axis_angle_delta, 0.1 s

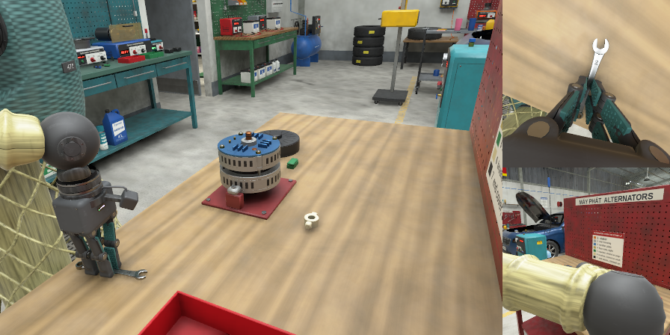R 478 -490 18, 0 0 -100, -15 -99 0, 10. Camera 802 -954 424, -10 90 -42, 100 9 -4

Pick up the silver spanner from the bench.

position: 0.0 -0.1 -0.3; rotation: -0.91 0.15 0.38 0.1; gripper: 0.0
